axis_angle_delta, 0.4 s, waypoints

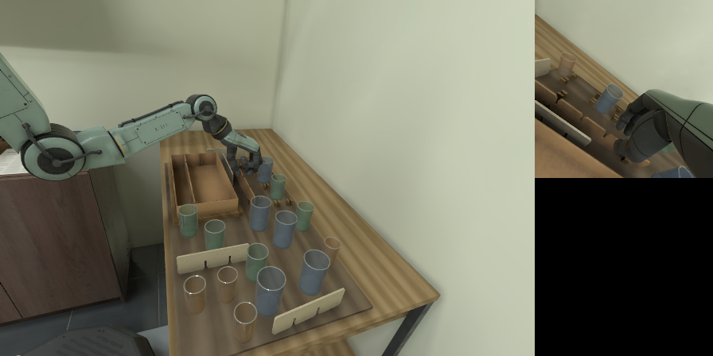R 569 -349 901, 4 -6 -100, 62 -78 7, 17, tips 19 38 148, 31 74 149, 9 74 149, -13 48 79. Base. Camera -159 -619 1331, 84 21 -50, 30 -95 10

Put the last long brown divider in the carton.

position: 0.5 -0.6 -0.9; rotation: -0.71 -0.70 -0.08 0.4; gripper: 1.7; thumb: 0.0 0.0 0.0; index: 0.0 0.0 0.0; middle: 0.0 -0.1 0.0; ring: 0.0 0.1 0.0
base: 0.0 0.0 0.0
